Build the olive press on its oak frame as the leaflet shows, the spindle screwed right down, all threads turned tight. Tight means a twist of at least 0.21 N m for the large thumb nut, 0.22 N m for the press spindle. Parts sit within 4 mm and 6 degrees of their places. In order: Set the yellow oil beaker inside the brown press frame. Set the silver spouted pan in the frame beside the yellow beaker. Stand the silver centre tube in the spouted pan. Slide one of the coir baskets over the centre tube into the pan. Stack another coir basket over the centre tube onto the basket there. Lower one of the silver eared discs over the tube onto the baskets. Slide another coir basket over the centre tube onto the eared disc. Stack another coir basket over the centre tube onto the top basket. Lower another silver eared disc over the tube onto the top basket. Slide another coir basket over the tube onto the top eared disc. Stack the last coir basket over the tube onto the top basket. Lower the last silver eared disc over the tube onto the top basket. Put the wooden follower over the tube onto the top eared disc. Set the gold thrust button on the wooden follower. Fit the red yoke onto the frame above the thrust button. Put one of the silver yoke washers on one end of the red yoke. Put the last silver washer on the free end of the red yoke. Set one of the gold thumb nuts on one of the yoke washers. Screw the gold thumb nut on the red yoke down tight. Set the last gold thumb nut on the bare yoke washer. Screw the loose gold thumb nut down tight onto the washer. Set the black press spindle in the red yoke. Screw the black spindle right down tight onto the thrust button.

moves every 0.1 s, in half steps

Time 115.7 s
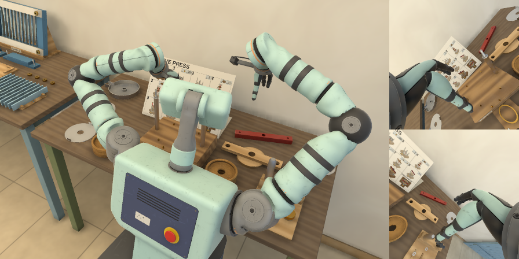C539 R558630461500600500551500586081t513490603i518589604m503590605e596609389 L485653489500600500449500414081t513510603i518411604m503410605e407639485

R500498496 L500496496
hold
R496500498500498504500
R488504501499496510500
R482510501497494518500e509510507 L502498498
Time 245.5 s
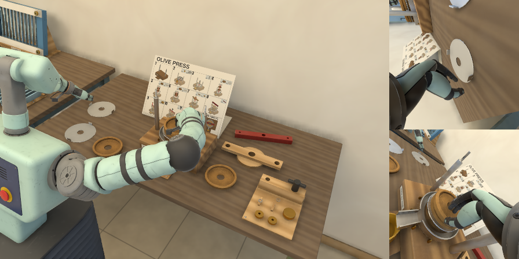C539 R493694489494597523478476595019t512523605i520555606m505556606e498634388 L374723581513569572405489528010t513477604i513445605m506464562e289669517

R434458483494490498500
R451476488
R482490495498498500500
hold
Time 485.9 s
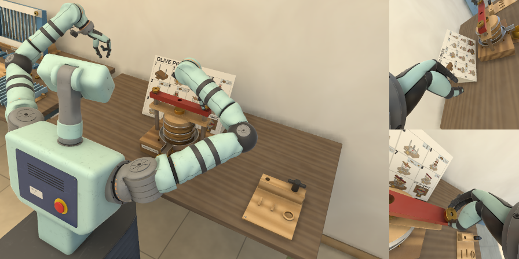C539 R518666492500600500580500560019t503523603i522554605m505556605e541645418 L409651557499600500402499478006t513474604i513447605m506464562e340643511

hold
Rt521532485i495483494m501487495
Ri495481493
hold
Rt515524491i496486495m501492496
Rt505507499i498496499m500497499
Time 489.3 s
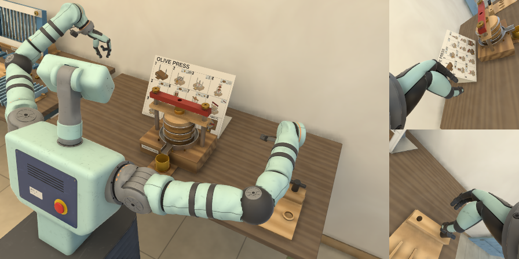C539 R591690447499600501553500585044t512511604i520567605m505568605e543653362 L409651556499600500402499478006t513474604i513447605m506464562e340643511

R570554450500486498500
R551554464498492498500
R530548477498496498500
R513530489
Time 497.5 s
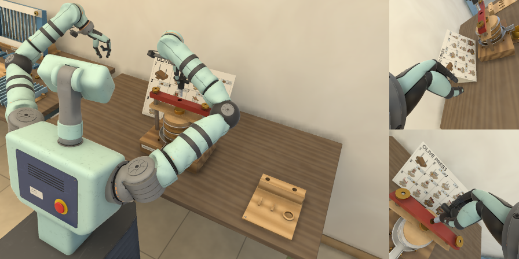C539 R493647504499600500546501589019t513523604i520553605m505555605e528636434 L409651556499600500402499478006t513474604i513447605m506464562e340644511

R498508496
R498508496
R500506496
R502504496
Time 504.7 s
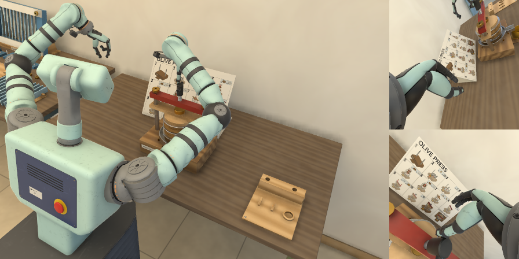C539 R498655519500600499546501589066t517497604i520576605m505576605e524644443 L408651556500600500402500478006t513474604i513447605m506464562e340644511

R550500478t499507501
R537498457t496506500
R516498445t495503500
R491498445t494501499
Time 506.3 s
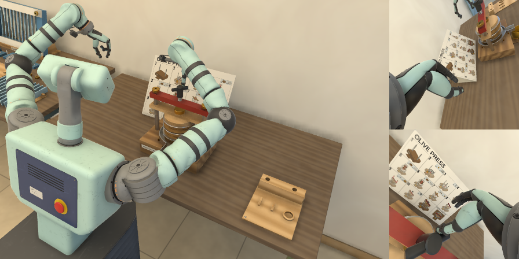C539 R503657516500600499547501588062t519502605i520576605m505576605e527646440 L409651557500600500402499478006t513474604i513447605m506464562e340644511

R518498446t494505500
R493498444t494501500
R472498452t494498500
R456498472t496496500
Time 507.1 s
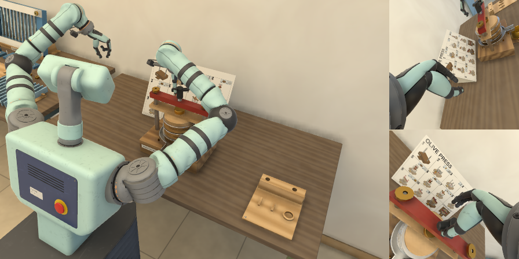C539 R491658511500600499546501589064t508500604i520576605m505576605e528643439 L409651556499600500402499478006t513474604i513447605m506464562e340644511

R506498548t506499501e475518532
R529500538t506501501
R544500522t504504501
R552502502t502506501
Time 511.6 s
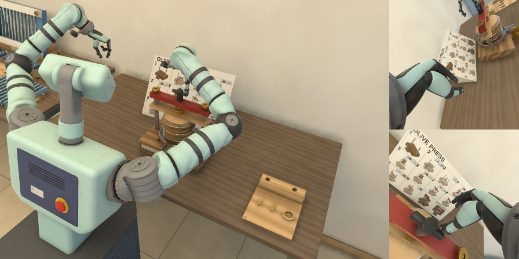C539 R504660511500600500548501588057t514507605i520576605m505576605e532647434 L409651557499600500402499478006t513474604i513447605m506464562e339643510

R500500496502494500500t492481494
R500502506t493484495
R497500512500494500500t493487496
R491496515
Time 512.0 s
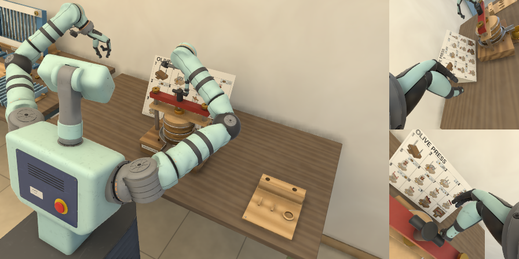C539 R504661514500600500545501589065t508498602i520576605m505576605e531649436 L409651556499600500402499478006t513474604i513447605m506464562e339643511

R493474509502498500500t497492497
R498450496t500490498i500503500m500504500
R511448461500496500500t504494502i500509500m500509500
R526460426500492500500t506497503i500512499m500513500
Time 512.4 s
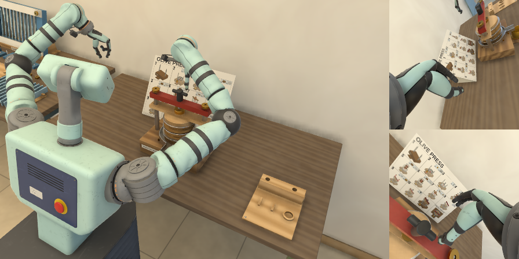C539 R504652510500600500543500590081t508488602i520583606m505582605e531644435 L409651556500600500402500478006t513474604i513447605m506464562e340644511

R534476403500488500500t505501503
R537490395500488500500t503502501
R537496393500488500500e547514410
R535496393498486500500e540514404
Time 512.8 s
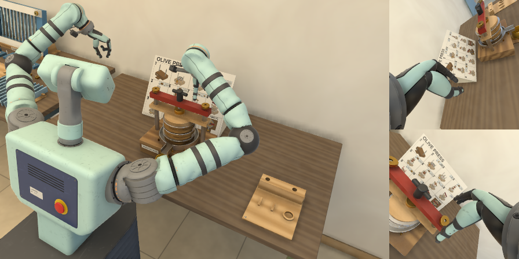C539 R512650487500600502534498594081t512489603i520589604m505590605e541644416 L409651556500600500402499478006t513474604i513447605m506464562e340643511

R535498393498486500500e530512399
R536500395498486500500
R536498395498486500500
R535498393496488500500
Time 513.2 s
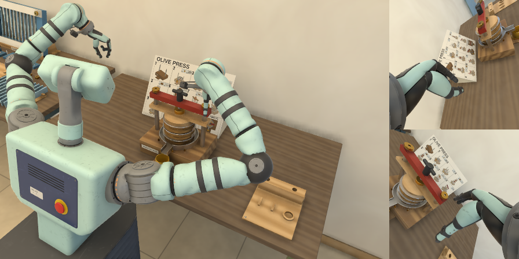C539 R520651465500600501524498597081t512490603i520589604m505590605e547646391 L409651556500600500402499478006t513474604i513447605m506464562e340644511

R530498405496490500500
R524498424498492500500
R514498453
R504498478
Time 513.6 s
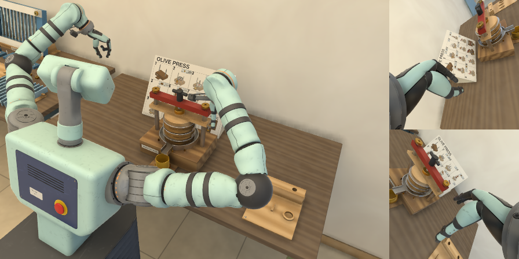C539 R524650451500600501520499598081t512490603i520589604m505590605e540639365 L409651556499600500402499478006t513474604i513447605m506464562e340644511

R501498492
R502498496
hold
hold
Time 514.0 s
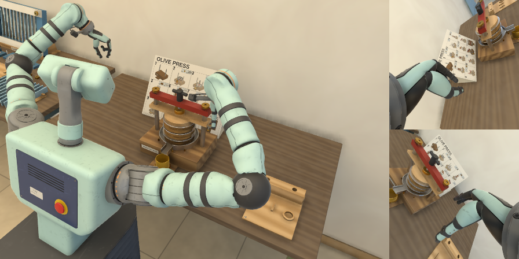C539 R524651451500600500520500598081t512490603i520589604m505590605e538637363 L409651556499600500402499478006t513474604i513447605m506464562e340644511

hold
hold
hold
hold
R500500496
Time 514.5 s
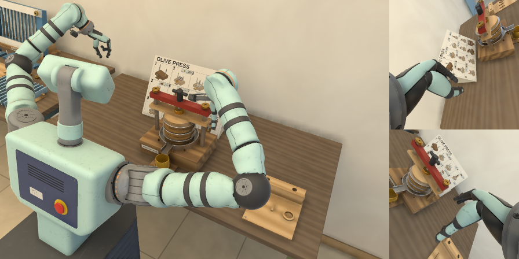C539 R524651451500600500520500598081t512490603i520589604m505590605e538637363 L409651556499600500402499478006t513474604i513447605m506464562e340644511

R498500496
hold
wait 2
Lt500506500i500495500
Lt500511500i500489500
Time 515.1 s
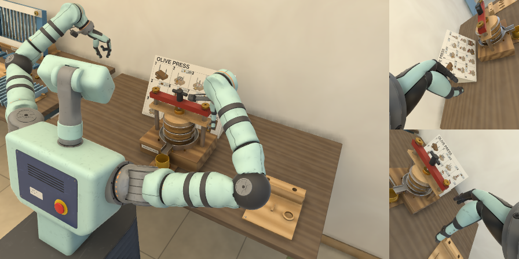C539 R524651451500600500520500598081t512490603i520589604m505590605e538637362 L409651556499600500402499478008t513475604i513446605m506464562e340644511

Lt500516500i500484500
Lt500518500i500482500
Lt500519500i500482500
Lt500518500i500482499
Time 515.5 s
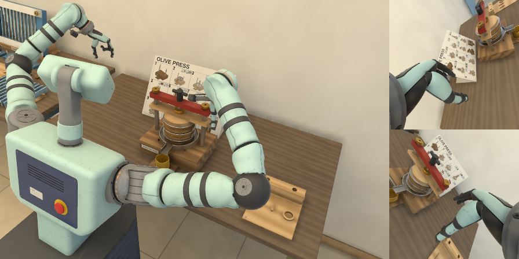C539 R524651451500600500520500598081t512490603i520589604m505590605e538637362 L409651556499600500402499478038t513495605i513425606m506464562e340644511

Lt500515498i500486498
Lt500509498
hold
hold
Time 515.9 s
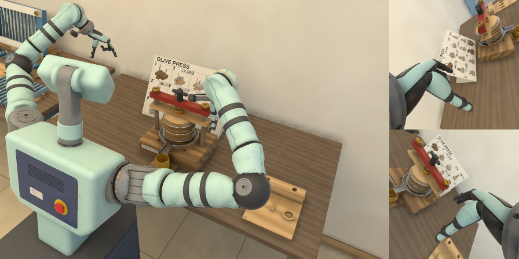C539 R524651451500600500520500598081t512490603i520589604m505590605e538637362 L409651556499600500402499478059t513509603i513412604m506464562e340644511

hold
hold
hold
hold
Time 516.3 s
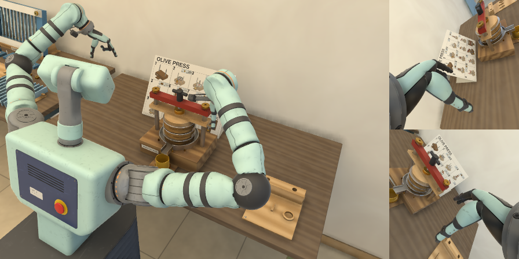C539 R524651451500600500520500598081t512490603i520589604m505590605e538637362 L409651556499600500402499478060t513510603i513411604m506464562e340644511

hold
hold
hold
hold
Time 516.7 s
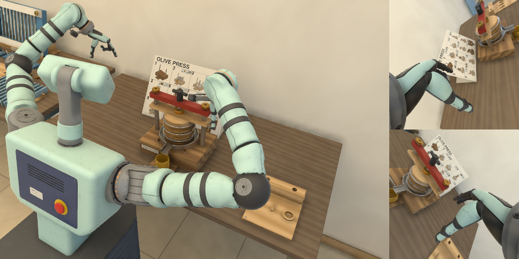C539 R524651451500600500520500598081t512490603i520589604m505590605e538637362 L409651556499600500402499478060t513510603i513411604m506464562e340644511

hold
hold
hold
hold
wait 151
done
